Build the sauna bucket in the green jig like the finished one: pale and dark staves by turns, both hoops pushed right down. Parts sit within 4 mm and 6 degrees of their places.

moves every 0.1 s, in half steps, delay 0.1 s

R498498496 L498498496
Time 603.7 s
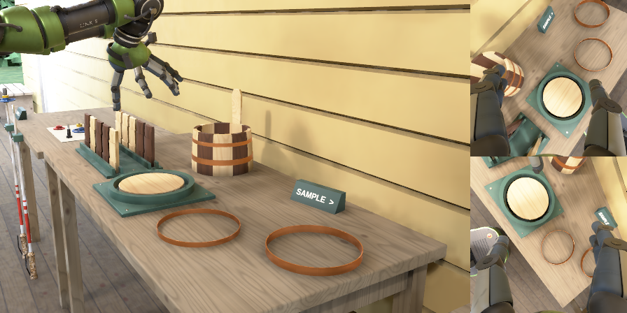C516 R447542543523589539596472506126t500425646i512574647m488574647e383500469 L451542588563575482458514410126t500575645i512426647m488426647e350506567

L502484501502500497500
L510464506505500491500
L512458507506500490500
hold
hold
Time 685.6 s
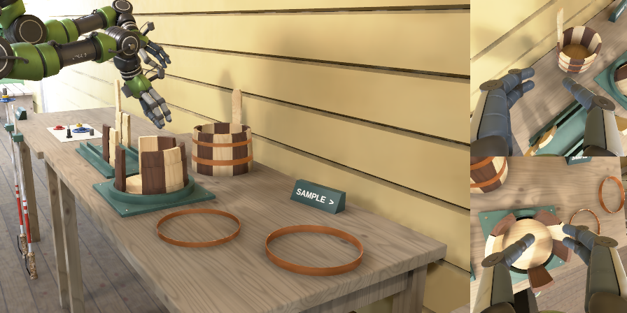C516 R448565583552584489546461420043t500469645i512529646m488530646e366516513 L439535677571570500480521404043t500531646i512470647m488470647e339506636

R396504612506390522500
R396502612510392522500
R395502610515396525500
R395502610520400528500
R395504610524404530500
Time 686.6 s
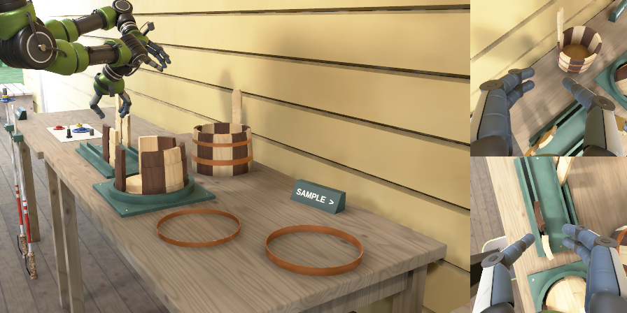C516 R400570634483584551591493542043t500469645i512529646m488530646e382511541 L438535678571570500480521404043t500531646i512470647m488470647e339506636

R480532521
hold
hold
hold
hold
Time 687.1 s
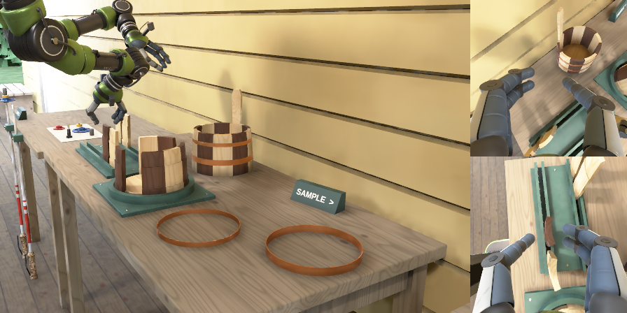C516 R397576639476582552588495548043t500469645i512529646m488530646e384509545 L438535678571570500480521404043t500531646i512470647m488470647e339506636

hold
R496532507500498500500t500505500i500496500m500495500
R491562515
R491564515
R494544510503498499500t500504500i500496500m500496500
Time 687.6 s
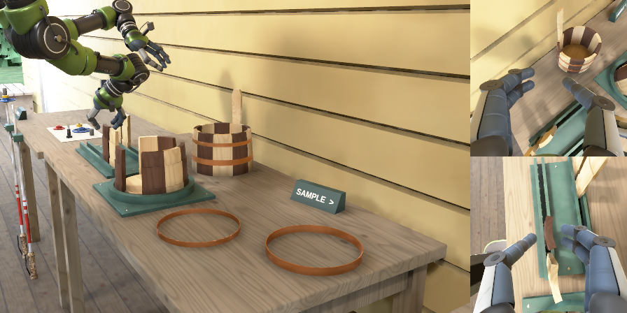C516 R396582641475582552587496549036t500473645i512526646m488526646e385508547 L438535677571570500480521404043t500531646i512470647m488470647e339506636

Rt500504500m500496500
Rt500504500i500496500m500496500
R498500496t500504500i500496500m500496500
Rt500504500m500496500
Rt500504500i500497500m500496500
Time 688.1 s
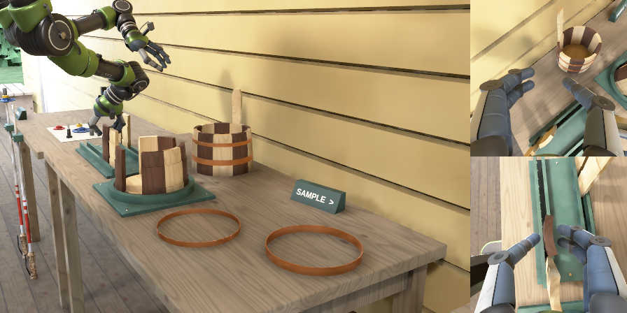C516 R395586642475581552587495549025t500479645i512521646m488521646e386506551 L438535677571570500480521404043t500531646i512470647m488470647e339506636

Rt500504500i500497500m500496500
Rt500504500i500497500m500496500
Rt500504500i500497500m500496500
Rt500504500i500497500m500496500
Rt500504500i500497500m500496500
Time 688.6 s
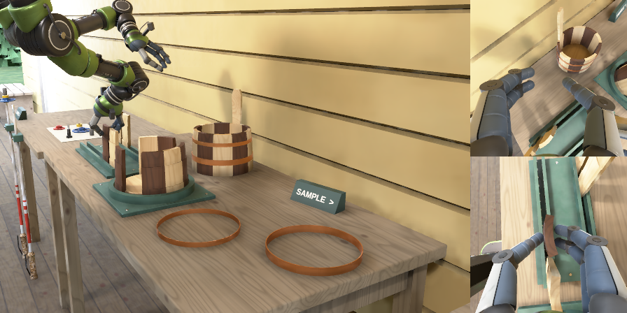C516 R395586642475581552587495549014t500485645i512517646m488515646e386506551 L438535678571570500480521404043t500531646i512470647m488470647e339506636

Rt500504500i500497500m500496500
Rt500499500i500497501m500501500
Rt500499500i500496501m500501500
R499488497t500506498i500497499m500495498
R499468497t500520491i500488495m500484494
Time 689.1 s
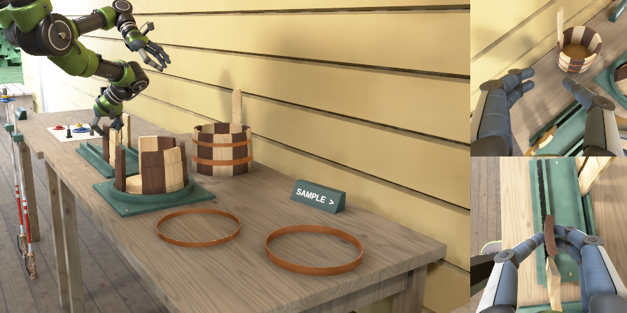C516 R395586642475581552587495549011t500485646i512514647m488514647e386506551 L438535678571570500480521404043t500531646i512470647m488470647e339506636

R501450498500502500500t500530483i500480490m500476489
R504438500504504498500t500531480i500477488m500474487
R513440501509508493500i500476487
R528448503515516486500t500529482m500473486
R544460493517528482500
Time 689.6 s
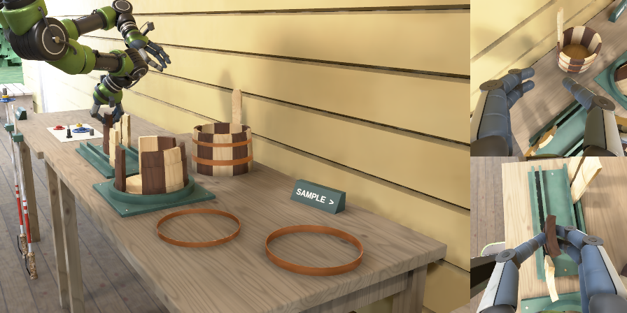C516 R397575642479581555588491547006t500490644i512513646m488513646e384509546 L438535678571570500480521404043t500531646i512470647m488470647e339506636

R555470479515542483500
R560482454508558486500
R561492429502574489500
R555498407499586495500
R545502394499592502500
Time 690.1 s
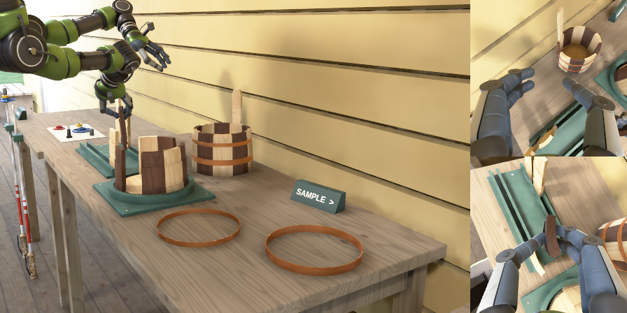C516 R410571635512578562597479508006t500490644i512513646m488512646e377514530 L438535678571570500480521404043t500531646i512470647m488470647e339506636

R529506385502592508500
R517512378505594515500
R510516378506586517500
R512520383505572515500
R518524404506552510500
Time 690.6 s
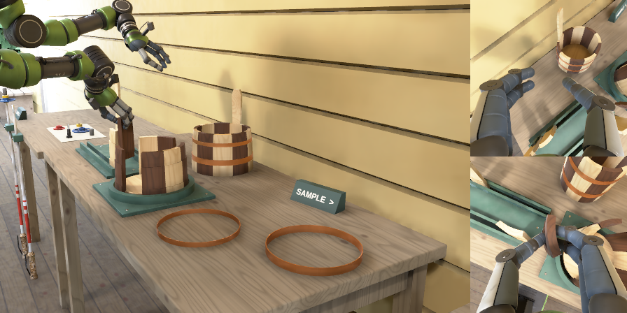C516 R417574606543580542579489440006t500490644i512513646m488512646e359515502 L438535677571570500480521404043t500531646i512470647m488470647e339506636

R527526428502530504500
R525522454502514501500
R516512477t500528483i500475487
hold
hold
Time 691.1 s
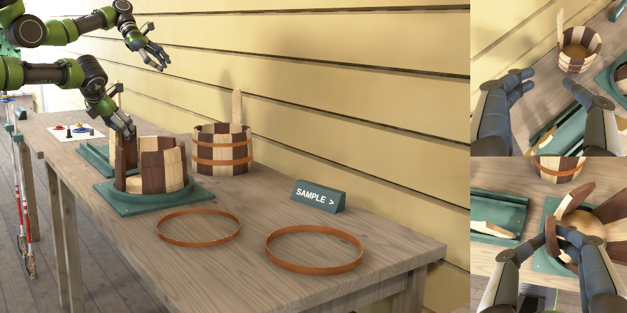C516 R421578596547581537571491430006t500490644i512513646m488512646e354514498 L439535677571570500480521404043t500531646i512470647m488470647e339506636

hold
hold
R499500497497500501500
R502502497495500501500
R503504495
R507504492
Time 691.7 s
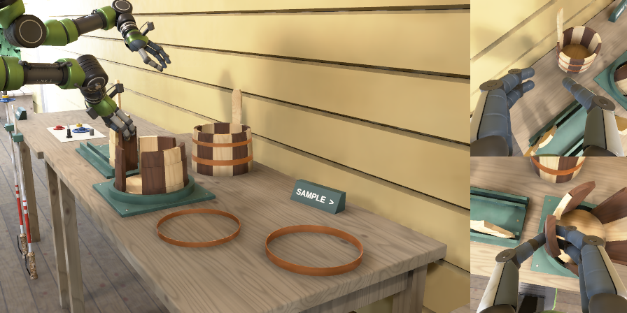C516 R422578596546581535571490430006t500490644i512513646m488512646e354514498 L438535677571570500480521404043t500531646i512470647m488470647e339506636

R508504491
R508504491
R504508493
R500510496
R499512497
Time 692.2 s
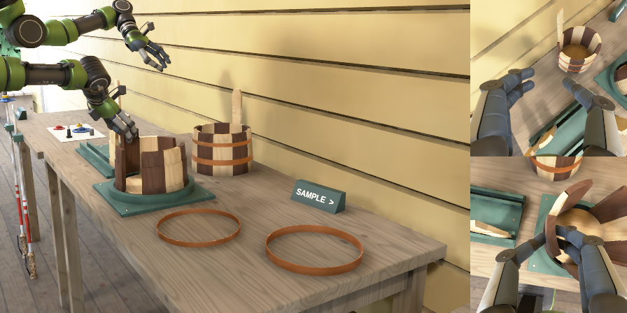C516 R423579595546582535571490430006t500490644i512513646m488512646e354514499 L438535677571570500480521404043t500531646i512470647m488470647e339506636

R498512499
R498514499t500527484i500475486
R498514499
R499514497
R499512497
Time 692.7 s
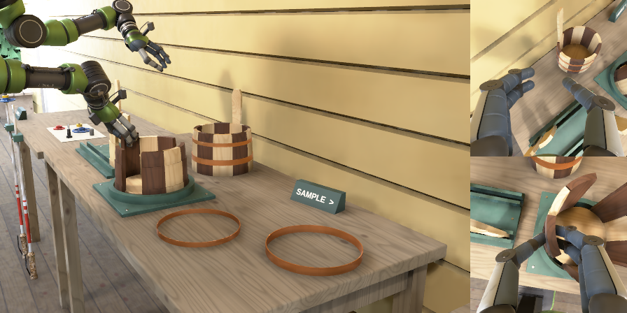C516 R423582594546582535571490430006t500490644i512513646m488512646e354514500 L438535677571570500480521404043t500531646i512470647m488470647e339506636

R499512497
R498512499
R498512499
R498510499
hold
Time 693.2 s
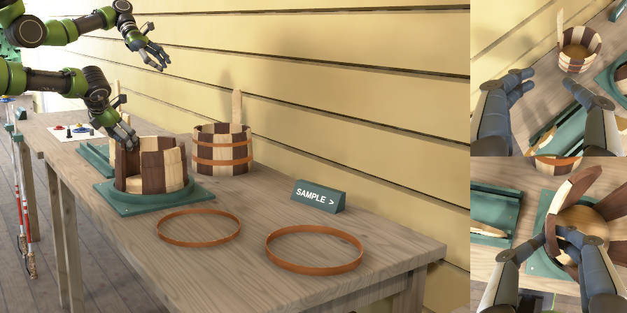C516 R423585594546582535571490430006t500490644i512513646m488512646e355515500 L438535677571570500480521404043t500531646i512470647m488470647e339506636

hold
Rt500526485i500476487 L497498498500498500500
R499500497t500513494i500488495m500487495 L492498502501492505500
Rt500499500i500500501m500500501 L487498506502484513500
Rt500498500i500501500m500501500 L485498510504480516500
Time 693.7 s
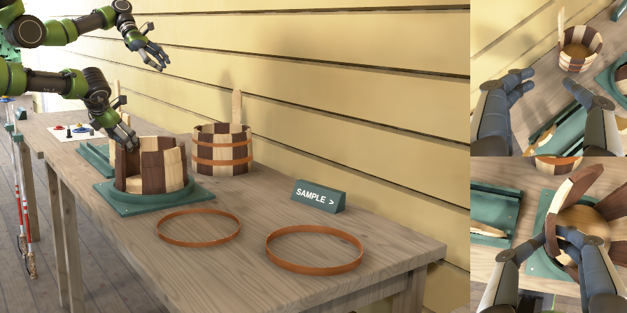C516 R423586594546582535571490430008t500489644i512514646m488513647e355515500 L437535678569572504484521404043t500531646i512470647m488470647e339506635

R498500499t500498500i500503500m500503500 L482498510505476519500
Rt500497499i500504499m500504499 L478498513505468519500
R498498499t500490501i500509500m500509500 L473498514506460522500
Rt500483501i500515500m500515500 L469498517506456522500
R498494496i500511501m500512500 L468498518506454522500
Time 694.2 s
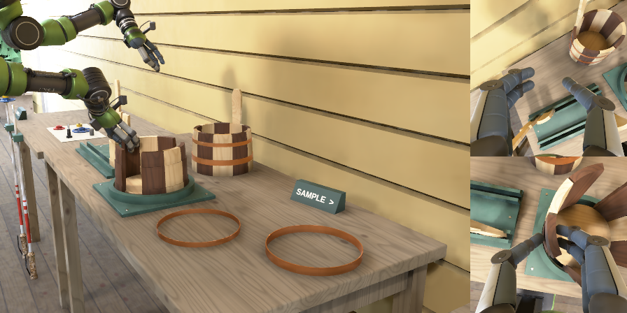C516 R423586594546582535571490430021t500482644i512520646m488520647e355515500 L433535681556581520502522403043t500531646i512470647m488470647e338507633

R494478494m500508500 L468498518504450521500
R487456490 L466498517503448518500
R485440486i500501500 L466498517504446516500
R486434477497500501500 L465498519505444515500
R495442462492502502500 L465498519504444512500
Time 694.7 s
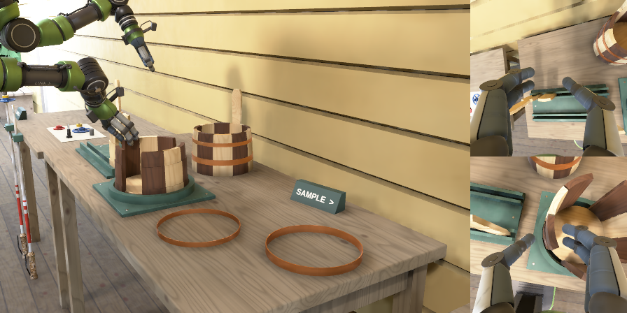C516 R422579593546582535571490430043t500470645i512529647m488530647e353514498 L426536686532586539535528410043t500531646i512470647m488470647e337509630

R510452445487506502500 L465496519503444507500
R525470419478512501500 L465498519501444505500
R540482398473518502500 L465498519502442504500
R550492378469524505500 L465498519503442502500
R556498368468530507500 L465498516503442499500
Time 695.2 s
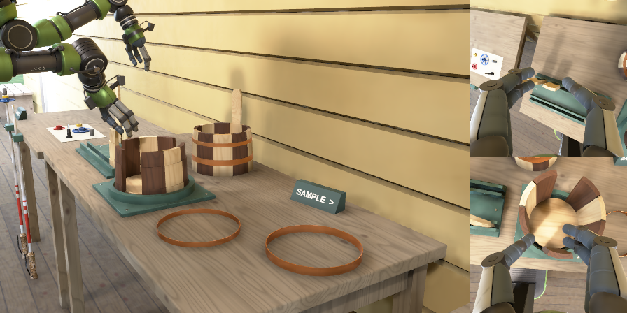C516 R426571577547586520566481427043t500469645i512530647m488530647e347513496 L418535691507587549568532434043t500531646i512470647m488470647e336510628

R557504362469534505500 L465498516501442498500
R556506359472538504500 L466498517500442496500
R555508358476540502500 L465498519500444493500
R553508357478544501500 L465498519501444491500
R551508356484546500500 L465500519501444491500
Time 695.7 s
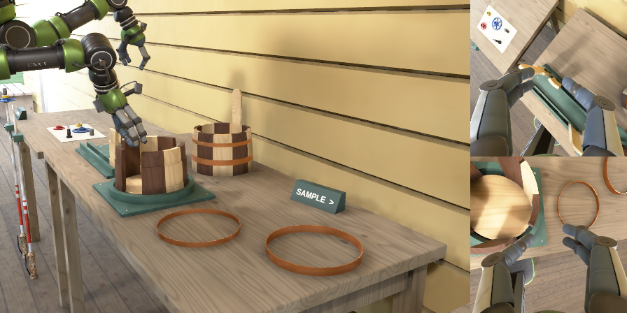C516 R438572546544589490546468417043t500469645i512530647m488530647e343513502 L410535695488587548590530469043t500531646i512470647m488470647e335510626

R550508355488548497500 L466500517500444488500
R548508354491550495500 L466502517498444487500
R546508353494552494500 L466504517499446486500
R546506353499554490500 L466504517500446484500
R544506352503556488500 L468506518500448484500
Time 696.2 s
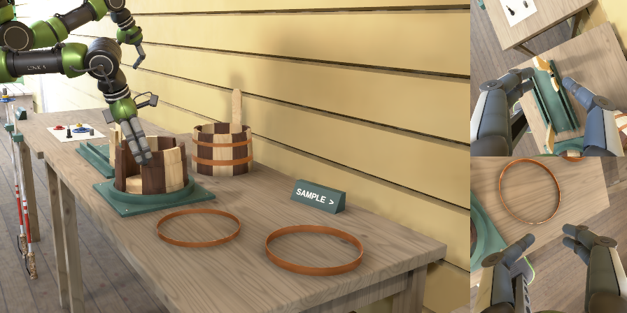C516 R449573514538587469513462409043t500469645i512530647m488530647e343513512 L403536699477589540597521509043t500531646i512470647m488470647e333511626

R541506350507556481500 L472508516499454483500
R542504348509556477500 L476512513498460485500
R539504349512556472500 L476514513498464487500
R538504350514556469500 L477516512498468487500
R532504356514552469500 L480520509499474490500
